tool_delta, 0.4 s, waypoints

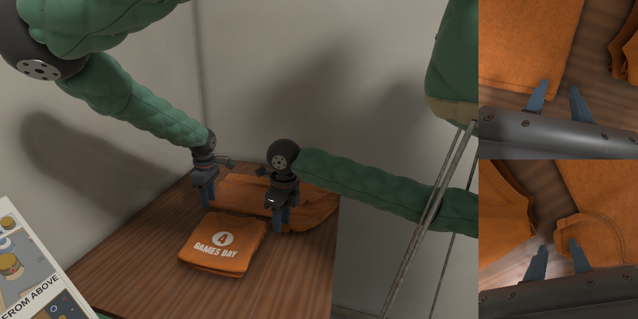R 101 473 675, -1 100 5, 61 -3 79, 36. L -119 477 823, 2 100 3, -35 3 -94, 36. Base. Camera 501, -1 38 93, 100 4 0

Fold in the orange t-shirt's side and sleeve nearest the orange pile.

R500501509 L500500510 B500500500
